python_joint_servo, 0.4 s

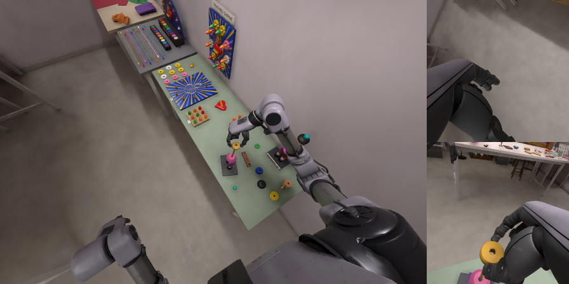R joints 9 32 126 74 -101 -11, 390 -236 344, -30 17 -94, 57 82 -3, 21, tips 16 21 124, 22 69 126, 5 45 64, -12 42 57, -28 40 52. L joints -15 3 140 -10 -108 -12, 276 329 274, -34 28 -90, -93 1 36, 96, tips 15 12 123, 26 -105 124, 5 -106 125, -16 -106 122, -40 -102 103. Torso joints 625. Base. Head -28 66. Camera 213 -28 935, 36 -19 -91, -47 -88 0
right.servo_j([0.149, 0.555, 2.192, 1.298, -1.771, -0.188])
right.gripper.move(0.021)
right.move_thumb(0.016, 0.021, 0.124)
right.move_index(0.022, 0.069, 0.126)
right.move_middle(0.005, 0.045, 0.064)
right.move_ring(-0.012, 0.042, 0.057)
right.move_little(-0.028, 0.040, 0.052)
left.servo_j([-0.257, 0.052, 2.435, -0.178, -1.881, -0.210])
left.gripper.move(0.096)
left.move_thumb(0.015, 0.012, 0.123)
left.move_index(0.026, -0.105, 0.124)
left.move_middle(0.005, -0.106, 0.125)
left.move_ring(-0.016, -0.106, 0.122)
left.move_little(-0.040, -0.102, 0.103)
torso.move(0.625)
base.move(0.000, 0.000, 0.000)
head.move(-0.487, 1.150)

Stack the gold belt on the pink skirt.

right.servo_j([0.117, 0.511, 2.152, 1.238, -1.762, -0.257])
right.gripper.move(0.006)
right.move_thumb(0.017, 0.028, 0.123)
right.move_index(0.021, 0.062, 0.124)
right.move_ring(-0.012, 0.042, 0.058)
right.move_little(-0.028, 0.039, 0.052)
left.servo_j([-0.257, 0.053, 2.436, -0.177, -1.881, -0.209])
